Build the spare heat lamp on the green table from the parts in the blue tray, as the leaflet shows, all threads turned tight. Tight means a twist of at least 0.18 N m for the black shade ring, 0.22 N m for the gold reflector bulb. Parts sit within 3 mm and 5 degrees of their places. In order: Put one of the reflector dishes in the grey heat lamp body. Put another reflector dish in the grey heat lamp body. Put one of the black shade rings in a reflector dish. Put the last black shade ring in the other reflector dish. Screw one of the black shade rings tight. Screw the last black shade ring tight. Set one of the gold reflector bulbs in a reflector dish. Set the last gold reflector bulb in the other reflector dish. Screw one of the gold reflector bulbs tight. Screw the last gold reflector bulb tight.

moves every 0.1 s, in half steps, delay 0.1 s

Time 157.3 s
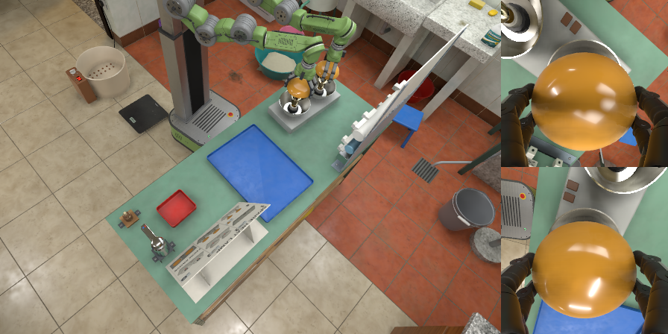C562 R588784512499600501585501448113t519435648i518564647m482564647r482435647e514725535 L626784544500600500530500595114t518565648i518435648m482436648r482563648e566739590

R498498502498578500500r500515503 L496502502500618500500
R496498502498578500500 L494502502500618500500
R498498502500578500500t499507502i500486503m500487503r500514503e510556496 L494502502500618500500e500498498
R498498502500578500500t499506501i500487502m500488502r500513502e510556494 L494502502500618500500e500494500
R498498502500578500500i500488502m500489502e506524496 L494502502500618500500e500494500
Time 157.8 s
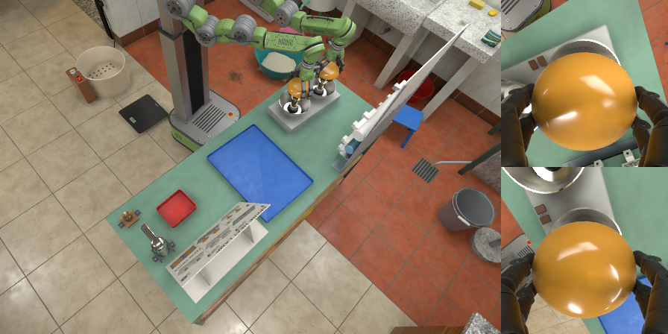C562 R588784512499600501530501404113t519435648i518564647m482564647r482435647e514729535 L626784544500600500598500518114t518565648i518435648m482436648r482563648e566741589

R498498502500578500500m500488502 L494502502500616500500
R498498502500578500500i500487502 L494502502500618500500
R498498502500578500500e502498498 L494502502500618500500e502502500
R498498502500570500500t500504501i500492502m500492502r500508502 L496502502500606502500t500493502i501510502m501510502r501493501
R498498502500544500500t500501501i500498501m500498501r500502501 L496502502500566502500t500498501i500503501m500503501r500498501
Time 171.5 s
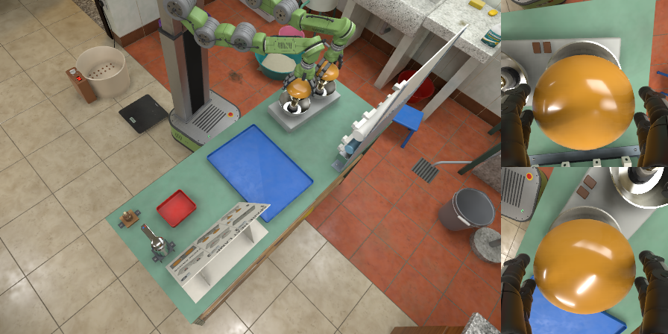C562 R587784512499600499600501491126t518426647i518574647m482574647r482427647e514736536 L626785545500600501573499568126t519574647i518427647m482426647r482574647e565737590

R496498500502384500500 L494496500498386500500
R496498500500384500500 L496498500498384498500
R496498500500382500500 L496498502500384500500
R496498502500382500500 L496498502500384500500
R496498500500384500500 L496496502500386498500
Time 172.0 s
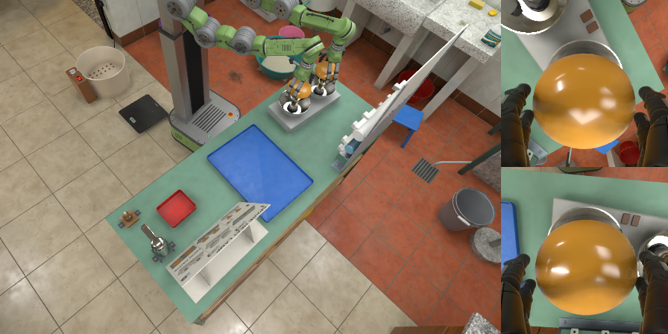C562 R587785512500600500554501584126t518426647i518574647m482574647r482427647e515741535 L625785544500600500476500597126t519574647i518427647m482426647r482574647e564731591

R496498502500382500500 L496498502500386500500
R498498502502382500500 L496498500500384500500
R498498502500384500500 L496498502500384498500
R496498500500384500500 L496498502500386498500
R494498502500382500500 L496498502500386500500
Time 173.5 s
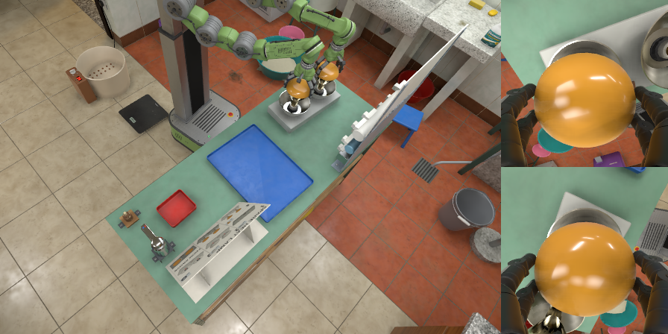C562 R587785512500600500410500543115t518435648i518565647m482566647r482435647e517746535 L626784544500600501406501467115t519566647i518435647m482435648r482565647e563722591

R494498500500586500500t500508501i500484503m500483503r500516503 L496500502500584500500t500490502
R494500500500606500500 L496500502502602500500m500514502
R494500500500610500500 L496500502500606500500
R494500500500610500500 L496500502500606500500
R494500500500610500500 L496500502500608500500
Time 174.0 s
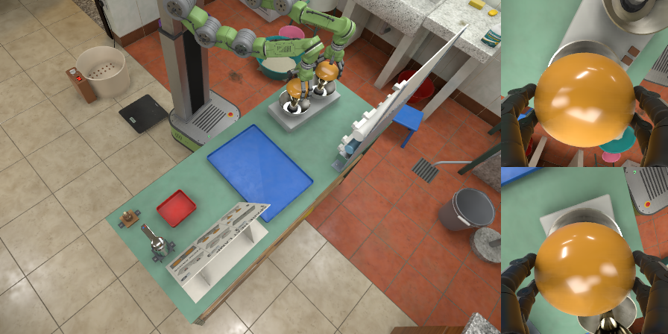C562 R587785512500600500470500595113t518436648i518564648m482565647r482436648e516743535 L626785544500600500410501544114t519565648i518435648m482436648r482565647e563727592

R494500500500608500500 L496500502500606498500
R494500500500608500500 L496500502500606498500
R494500502500610500500 L496500502500606498500
R494500502500610502500 L496500502500606500500
R494500502500610502500 L496500502500606500500
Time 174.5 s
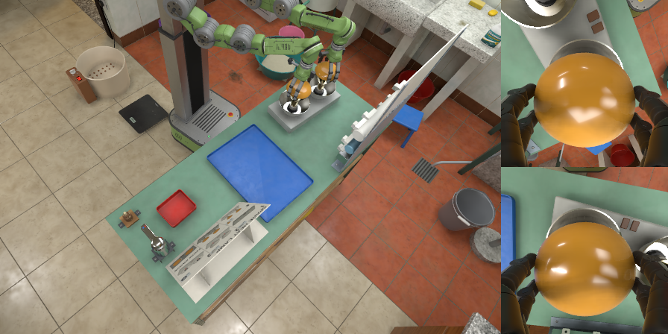C562 R587785513500600500565499576113t518436648i518565648m482566647r482436648e514738536 L626785544500600499487501599114t519565648i518435647m482435648r482564647e564732591

R494500500500608500500 L496500502498606498500
R494500502500608500500 L496500502498606498500
R494500502500610500500 L496500502500606498500
R496500500500610500500 L496500502500606500500
R496500500500602500500 L496500502498602500500
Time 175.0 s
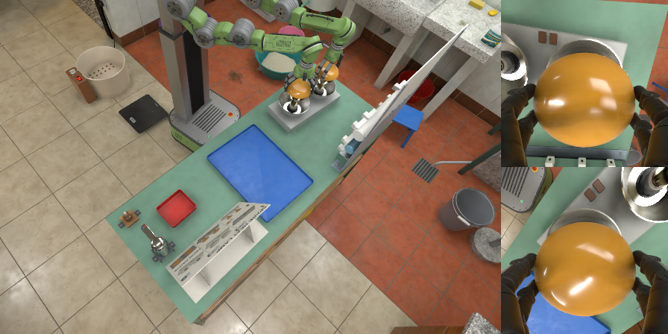C562 R587785513501600500599499486113t518436648i518565648m482566647r482436648e513731536 L626785544500600499575500566114t519565648i518435647m482435648r482564647e564736591

R494500500500566500500 L498500502498576500500
Re512544496 L498500502500548500500e510532494
Re512550494 L496500502500534500500t499492502i500517503m500516503
Re512550494 L496500502498532500500
Re512550494 L496500502500532500500
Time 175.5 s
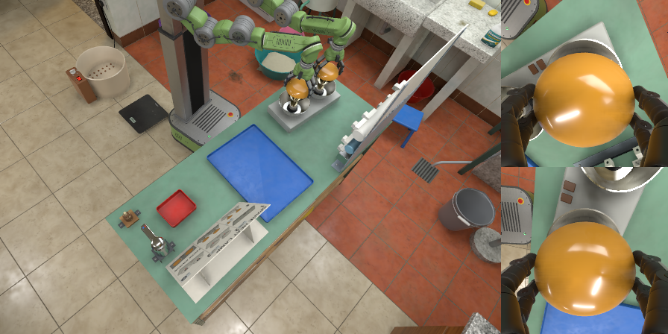C562 R587785513501600500586499449113t518436648i518565648m482565647r482436648e512728536 L626785544500600499599501515114t519565648i518435647m482435648r482564648e566742590

Re512550494 L496500502500532500500
Re512550494 L496500502500532500500
Re512550494 L496500504498530500500
Re512550494 L496500502500524500500
Re512550494 L496500502500516500500
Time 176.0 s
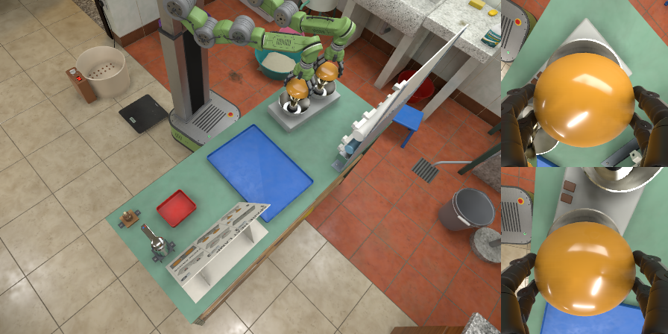C562 R587785513501600500586499449113t518436648i518565648m482565647r482436648e512728536 L626785544500600499599500487114t519565648i518435647m482435648r482564648e566742590

Re512550494 L496500502500512500500
Re512550494 L496500504500512500500
Re512550494 L496500504500512500500
Re512550494 L498500502500512500500
R496498500500500500500 L496498502500500500500
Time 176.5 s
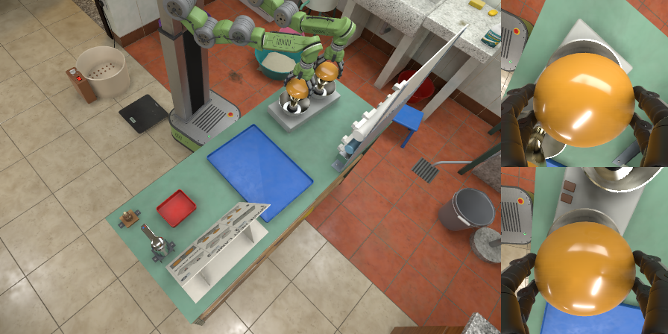C562 R587785513501600500586499449113t518436648i518565648m482565647r482436648e512728536 L626785544500600499597500477114t519565648i518435647m482435648r482564648e566742590

hold
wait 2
Rt500508502
hold
L496498502500508500500
L496498502500520500500
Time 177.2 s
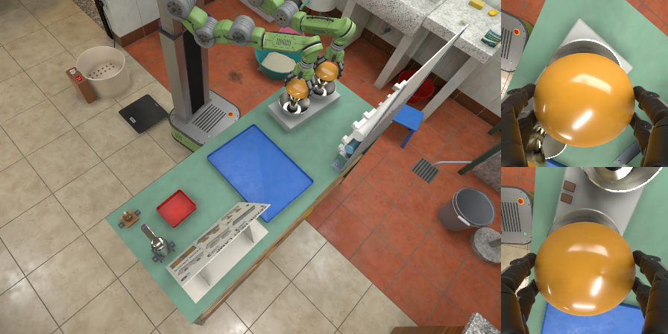C562 R587785513501600500586499449113t518436648i518564648m482565647r482436648e512728536 L626785544500600499597500477114t518565648i518435647m482435648r482564648e566742590

L496498502500528500500
L496498502500500500500
Lt498492501i500514502r500483503
hold
hold
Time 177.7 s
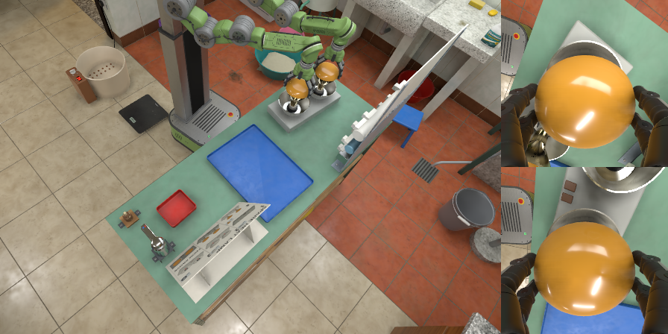C562 R587785513501600500586500449113t519435648i518564648m482565647r482435648e512728536 L626785544499600499596500472112t519565648i518437648m482435648r482565647e566742590

hold
R498498502500502500500t499509502i501486503m501485503
R498498502500514500500
R498498502500524500500
R498500500500530500500
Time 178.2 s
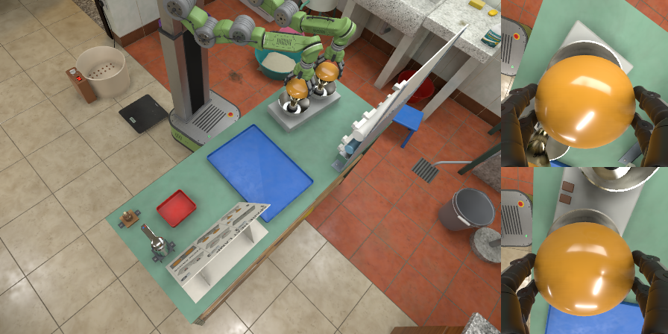C562 R587785513501600500582500443113t518435648i518564648m482565647r482435648e512727536 L626785544499600499596500471112t519565647i518437648m482435648r482565647e566742590

R498500500500532500500
R496498500500532500500
R498500502500532500500
R498500502500532500500
R498500502500532500500
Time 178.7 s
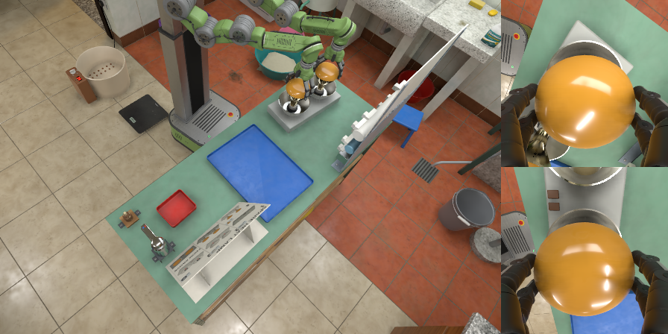C562 R587785513500600500563499422113t518435648i518564648m482565648r482435648e512727536 L626785544499600499596500471112t519565647i518437648m482435648r482566647e566742590

R498500500500532500500
R498498500500532500500
R498498502500526498500
R498500502500518498500i500487502m500486502
R498500502500512500500 Lt499492502i501512502m501516503r501482504
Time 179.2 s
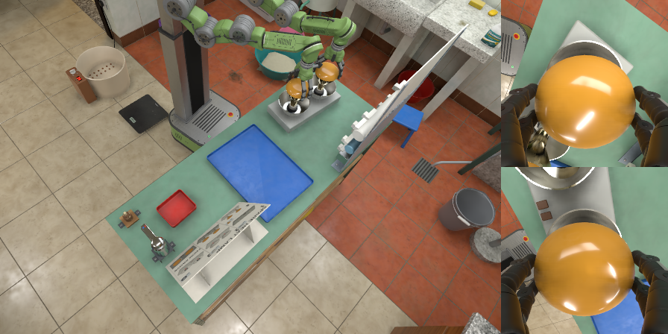C562 R587785513501600499543499409113t518435648i518564648m482565648r482435648e512727537 L626785544499600499596500471112t519565647i518437648m482435648r482566647e566742590

R498498502500512500500
R498498502500512500500
R496498500500500500500 L496498502
R496498500
hold
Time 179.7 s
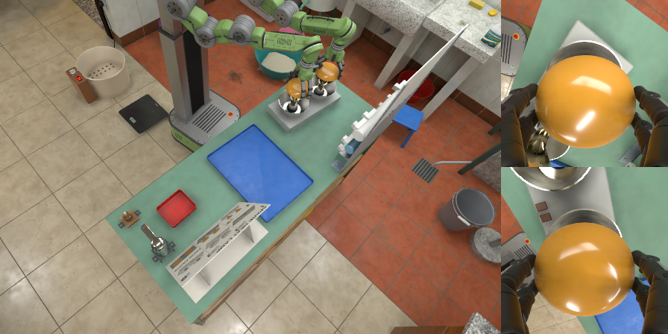C562 R587785513500600500540500408113t518435648i518564648m482565647r482435648e513727537 L626785544499600499596500471113t519566648i518437648m482435648r482566648e566742590

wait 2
Rt501508501i500489501m500488502r500514502 L494498502500500500500t499493501i501510501m501513502r501484502
Rt500503501i500496501m500495501r500506501 Lt500497501i500504501m500505501r500494502
R496494500t500499500i500501500m500501500r500499500 L494494502t500501500i500499500m500499500r500501500
R496488500m500501500 L494486502t500501500m500499500
R496472500t500498500i500502500m500502500r500498500 L496472502t500501500i500498500m500498500r500501500
R494456500498500498500t500498500m500502500 L496454504500498498500t500502500i500498500m500498500r500502500
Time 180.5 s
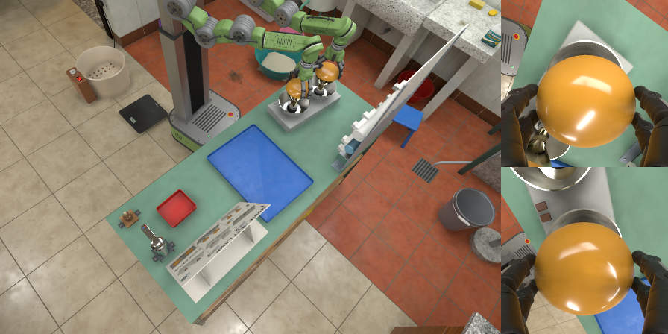C562 R587784513500600500539499408116t518433648i518565648m482566647r482433647e513727537 L626784544499600499596500471116t519567647i518436648m482434648r482568647e566742590

R486440498496500490500t500494500i500505500m500505500r500495500 L496436512494498490500t500507500i500493500m500495500r500505500
R478426494492500480500t500494499i500506500m500506500r500495500e470546503 L496424522488500480500i500493499m500494499e484504520
R464420485487500466500t501496499i500505499r500495500e446576507 L497420536481500468500i500494499r500503499
R452418481481500454500i500503499e422578512 L499416548475500457500t499500499e461544547
R444424479477500445500e454540507 L499422556471500449500r500501499e457560555
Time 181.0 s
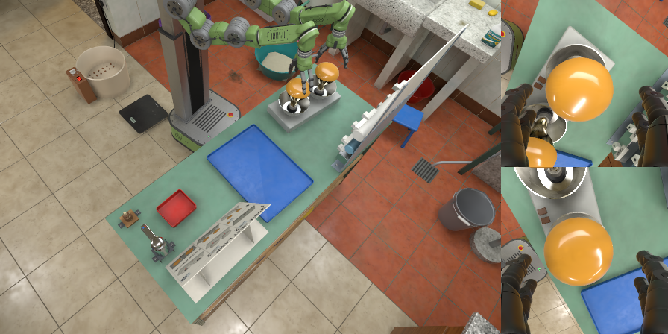C562 R584768511516599493538488408126t518427647i518572648m482574647r482427647e505733538 L627768548514599491595484472126t519574647i518428647m482428647r482573647e563743594

R446428477475500443500 L503426554469500447500i500499500m500499500
R454450479479500452500 L503448544475498457500r500501500
R468462483485500466500i500501500 L505462532483498470500
R486480490492500482500 L504482518490500482500
R496494496 L504494508496500492500
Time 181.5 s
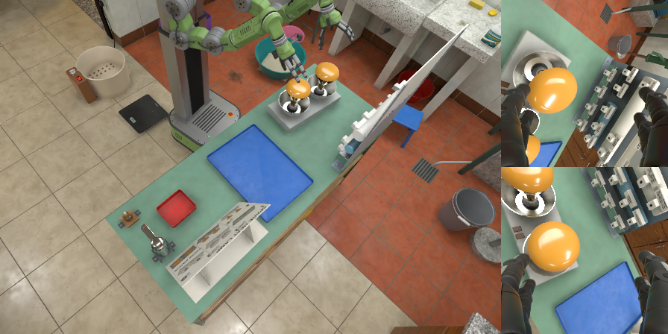C562 R573751505556580477526457414126t519426647i518574647m482574647r482426647e484750542 L628750559551580469580443482126t518574646i518426647m482426647r482574646e554758606

R498498498
hold
hold
hold
hold
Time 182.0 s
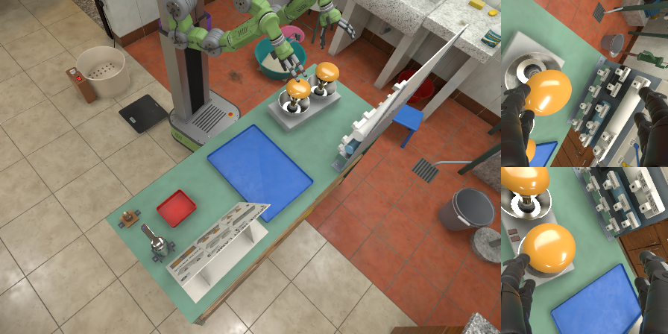C562 R573750504558578476525455414126t519426647i518574647m482574647r482426647e482751542 L629750560554578468578440483126t518574646i518426647m482426647r482574647e553760607

hold
R500500500 L500500498
hold
hold
hold
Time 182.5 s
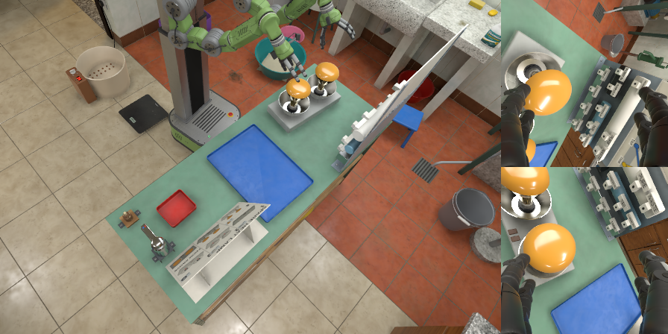C562 R573750504558578476525455414126t519426647i518574647m482574647r482426647e483751542 L629750560553578468578440483126t518574646i518426647m482426647r482574647e553760606

hold
hold
hold
hold
hold
